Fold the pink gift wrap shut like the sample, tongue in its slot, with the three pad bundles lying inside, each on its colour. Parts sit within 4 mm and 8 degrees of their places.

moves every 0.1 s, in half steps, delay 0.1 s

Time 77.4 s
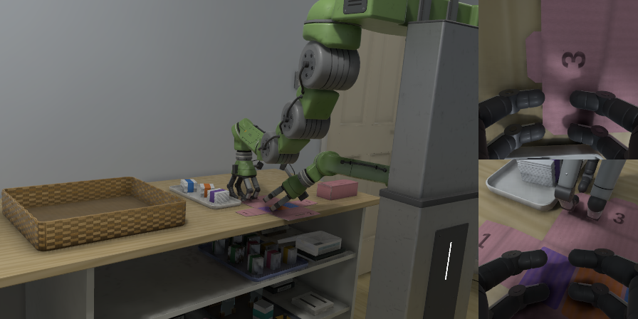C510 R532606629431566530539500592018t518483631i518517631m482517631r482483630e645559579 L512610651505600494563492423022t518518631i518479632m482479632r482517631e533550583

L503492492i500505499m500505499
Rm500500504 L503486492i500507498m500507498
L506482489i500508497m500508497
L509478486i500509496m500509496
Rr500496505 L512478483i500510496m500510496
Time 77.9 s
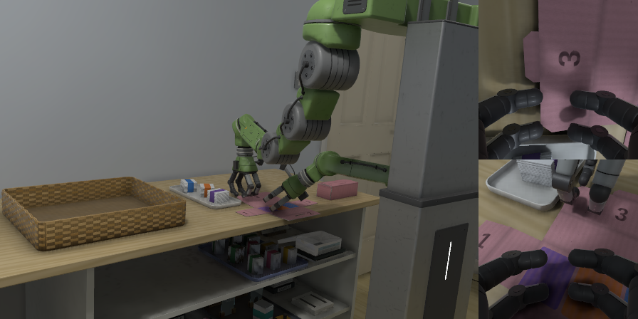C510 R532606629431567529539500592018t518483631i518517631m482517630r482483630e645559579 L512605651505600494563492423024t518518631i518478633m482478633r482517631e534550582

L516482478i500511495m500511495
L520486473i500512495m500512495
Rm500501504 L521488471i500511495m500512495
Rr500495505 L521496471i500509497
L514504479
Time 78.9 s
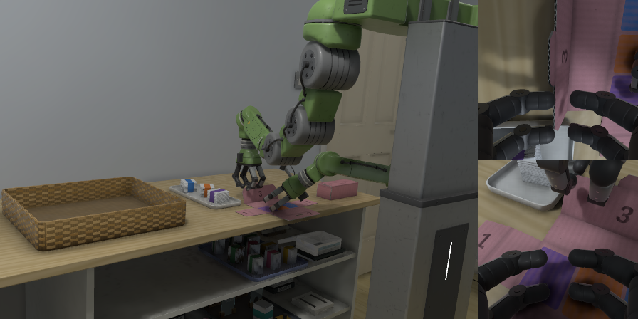C510 R532606629431566530539500592018t518483631i518517631m482517630r482483630e645559579 L514600649506600493563491423014t518518631i518487629m482487629r482517631e534549581

L482530519495500496500i500495503m500495503
Rr500494505 L486520516492500493500i500497502m500497502
L490508509494500494500i500498501
L494502504i500499500m500500499
Rr500494505 Li500500499
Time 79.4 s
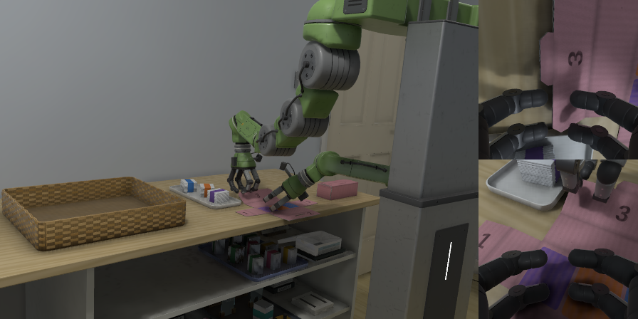C510 R532606629431566529539500592018t518483631i518517631m482517630r482483630e645559579 L511604652510599489562485423020t518518631i518482632m482482632r482517631e531544587

hold
Rr500493505
hold
Rm500501504
L496504501
Rm500502504
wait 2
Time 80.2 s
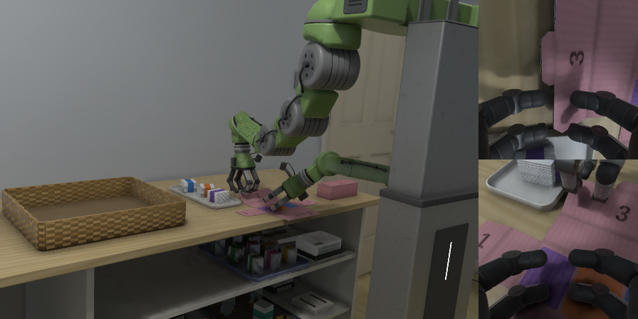C510 R532606629431566530539500592018t518483631i518517631m482517630r482483630e645559579 L511604652510599489562485423019t518518631i518482631m482483630r482517631e531544587

L495508502498500499500
L494512506
L505510515499500497500
L522506521
Rr500492506 L527502525502500501500
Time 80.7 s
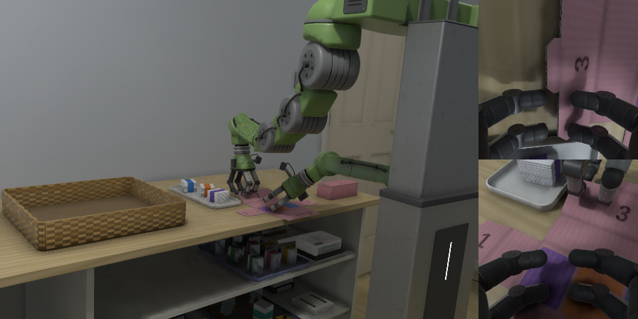C510 R532606629431566530539500592018t518483631i518517631m482517630r482483630e645559579 L513606655511599487562484423019t518518631i518482631m482483630r482517631e531542590

L525502524503500503500
L515508516508500507500
L501512509513500511500
L497518503519500513500
Rm500503504 L495518502521500514500
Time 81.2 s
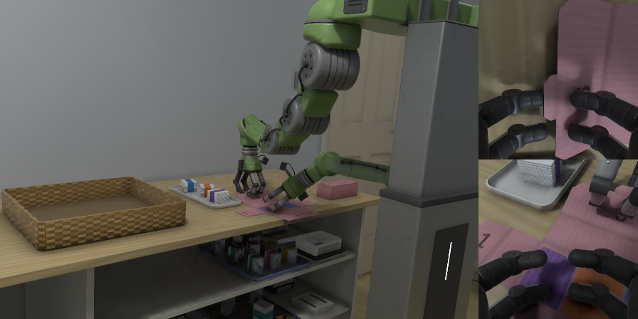C510 R532606629431566529539500592018t518483631i518517631m482517630r482483630e645559579 L516607659503600497563496422020t518518630i518481632m482483630r482518630e535546587

Rm500503505 L496518501522500516500i500502499
L498518499522500516500i500503498
Rr500492507 L503516492515500512500
L507510487i500505497
Rr500491507 L508508484t500500501r500500501
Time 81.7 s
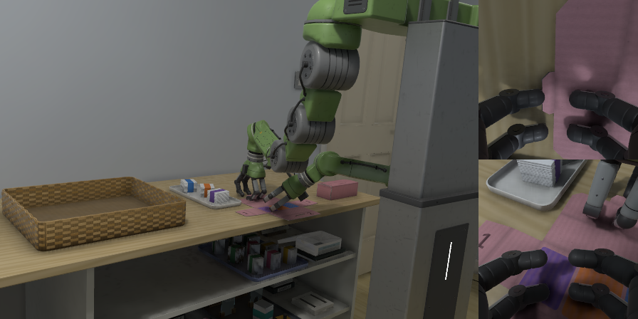C510 R532606629431566529539500592018t518483631i518517631m482517630r482483630e645559579 L517610659491599511563514423023t518517630i518478632m482483630r482516630e540556577

L510510484496502499500i500508497r500501501
L510514484492502493500i500510496
L507516486487502489500i500513496
L505520487486502491500i500515496
L505524487487502493500i500515497
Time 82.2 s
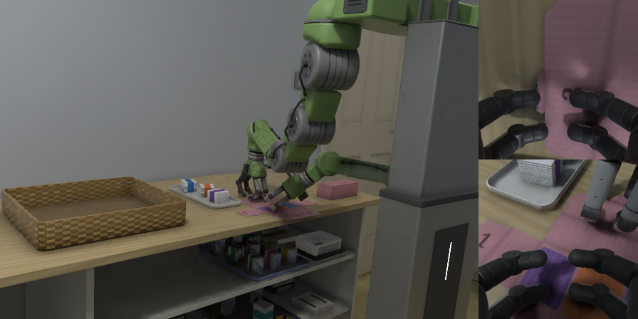C510 R532606629431566529539500592018t518483631i518517631m482517630r482483630e645559579 L518610657496600507563508423022t518517631i518479629m482483630r482517631e539554579

Rr500490507 Li500512498
L500514494t500502501r500502501
Rm500503505 L499508496496500499500i500503500r500503502
L497504497495500496500t500504502i500500502r500504503
L492500504495500496500i500497502
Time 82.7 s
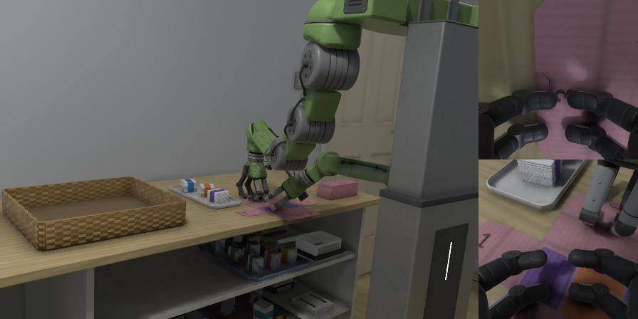C510 R532606629431566529539500592018t518483631i518517631m482517630r482483630e645559579 L519610656498600503563503422009t518516630i518491627m482483630r482515630e539553580

L488496509493500495500t500503502i500496503r500504502
L484496515488500492500t500501500i500494503
L482496519487500489500t500499499i500494503r500500499
Rr500489507 L487502512491500490500i500494502r500499499
L492508504495500496500
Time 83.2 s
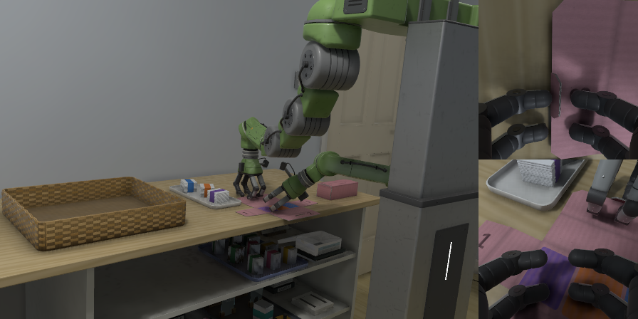C510 R532606629431566529539500592018t518483631i518517631m482517630r482483630e645559579 L516609659505600494563492422017t518518630i518485631m482483630r482518631e534544589

L496510501t500499500i500498500r500499500
L497510501r500499500
L502508494501500498500
L507506487r500499500
L510506484
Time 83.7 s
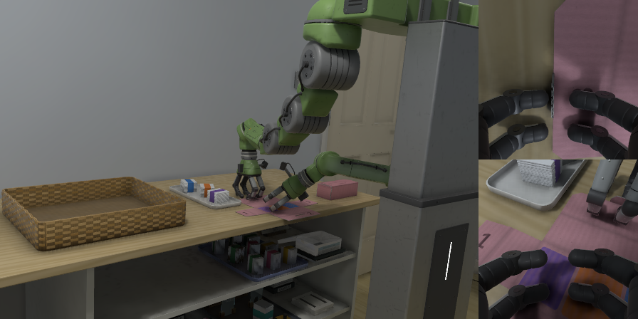C510 R532606629431566529539500592018t518483631i518517631m482517630r482483630e645559579 L517611658506600493563491423018t518517630i518483630m482483630r482517630e534544589

L510506484
L506506489m500500501
Rm500504506 L503506492
L503500492i500503499
Rr500489508 L503492492i500504499m500504499e504510495
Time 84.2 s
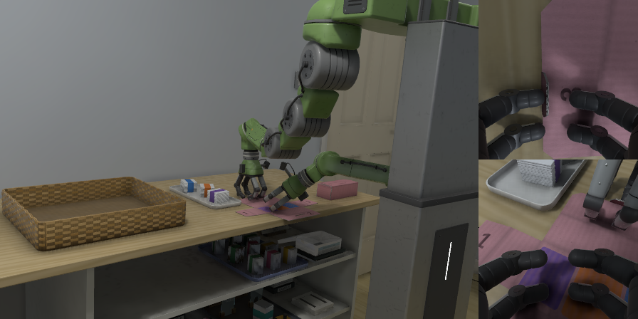C510 R532606629431566529539500592018t518483631i518517631m482517630r482483630e645559579 L518610657506600494563491423022t518517630i518479632m482479632r482517630e535546587

L503486491i500506498m500506498e504508495
L506484489i500507498e505506493
Rm500505505 L507478486i500508497m500508497e505506491
L511478483i500509496m500509496e507510487
L514480478i500510496m500510496e509512486
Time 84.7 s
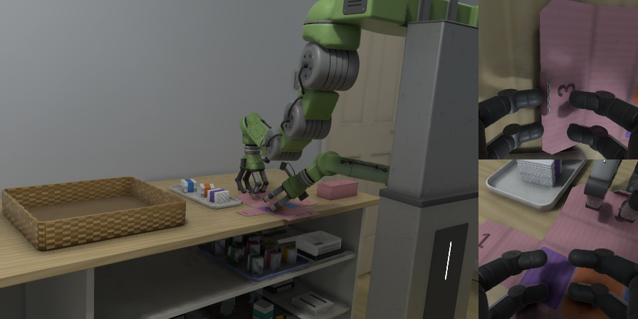C510 R532606629431566529539500592018t518483631i518517631m482517631r482483630e645559579 L519603655506600494563492423022t518517630i518479632m482479632r482517630e536548585

Rm500505505 L518486473e511516483
L522492469i500509498m500508497
Rm500505505r500488507 L522498468
L522504468i500503502m500503500
Rm500505505 L519506471i500500504m500500501
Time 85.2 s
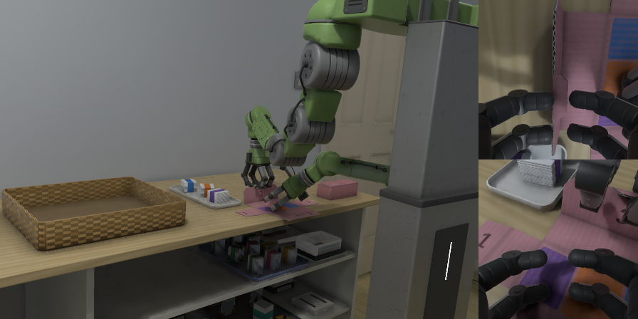C510 R532606629431566529539500592018t518483631i518517631m482517631r482483631e645559579 L525598649506600494563492423011t518517631i518490625m482489628r482517630e539551580

L511506483i500497505m500496502
Li500495506m500495502
L491504507i500493506m500495502
Rr500487507 L483500517i500491507
L479504522i500490507
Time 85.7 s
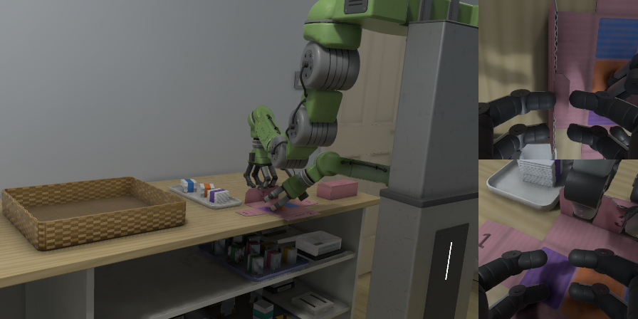C510 R532606629431566530539500592018t518483631i518517631m482517631r482483631e645559579 L525597649506600494563491423013t518517631i518488629m482483630r482517630e539551580

L477514524i500491506
L479522522i500493504
L481524519i500495503
Rr500487507 L483514517
L482498519
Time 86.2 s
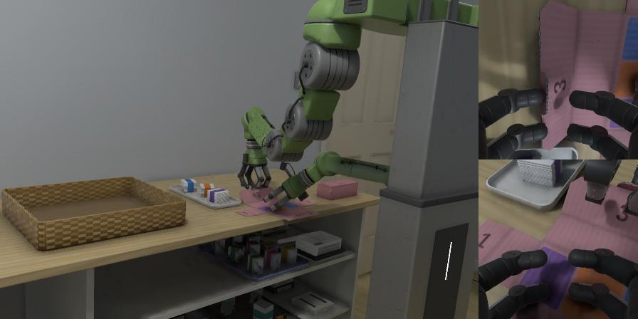C510 R532606629431566529539500592018t518483631i518517631m482517630r482483630e645559579 L520600654506600493563490423023t518517630i518478634m482482631r482517630e536547586

Rm500506505 L484478515i500503498
L488466509i500504497
Rr500486507 L494474504i500504497
hold
hold
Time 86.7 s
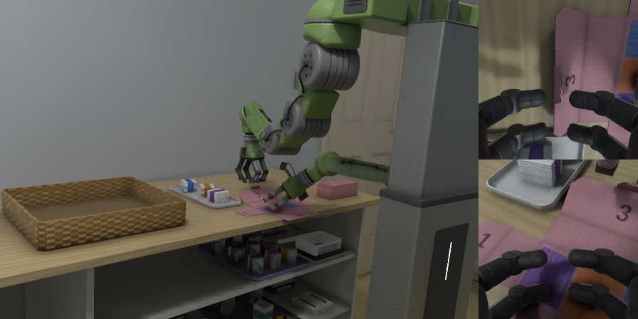C510 R532606629431566529539500592018t518483631i518517631m482517630r482483630e645559579 L518595657506600493563491422019t518517630i518482631m482482631r482517630e535544588

hold
L498524499501500503500i500501500
L498544499
L495546502503500503500
L491536507505500504500
L491530507507500505500
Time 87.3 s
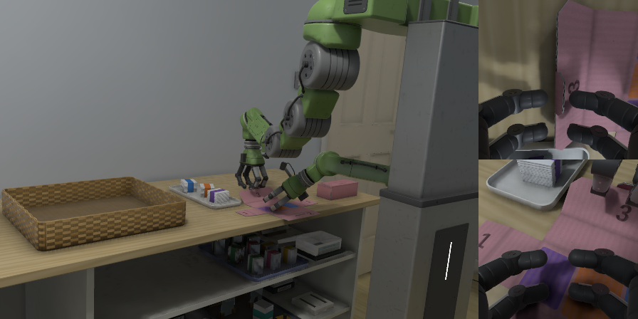C510 R532606629431566529539500592018t518483631i518517631m482517630r482483630e645559579 L518602657504600495563493422018t518517630i518483631m482482631r482517630e536546587

L491528507507500505500
L494526504510500508500
L497526501513500511500
Rm500507506r500486508 L499522496517502512500
L503516492517502512500
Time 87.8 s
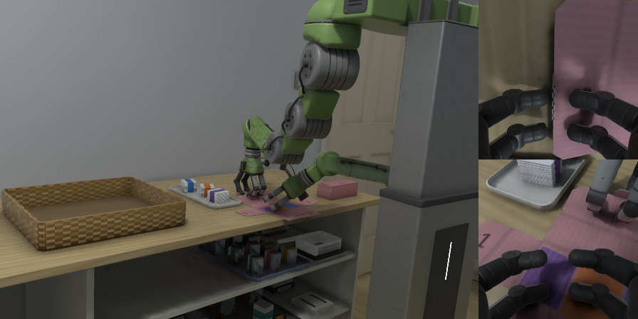C510 R532606629431566529539500592018t518483631i518517631m482517630r482483630e645559579 L517609659496600504563505422018t518517630i518483631m482482631r482517630e539553581

L507510487512500508500t500501501
L510508484504500501500r500502501
Rr500485508 L507508486492500493500i500501499
L506510489485500488500
L503514492483500488500t500502501i500505498r500502501
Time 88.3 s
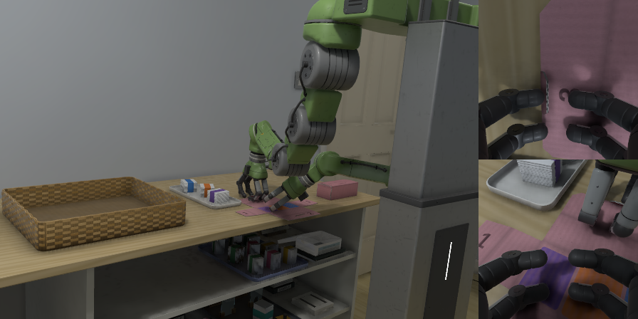C510 R532606629431566529539500592018t518483631i518517631m482517630r482483630e645559579 L519610656494600508562509422022t518517630i518478632m482482631r482517630e540555578

L503514492485500488500i500507498
L501514492490500492500
L500512494i500504500
L499508496498500499500
L497504497501500503500r500502502
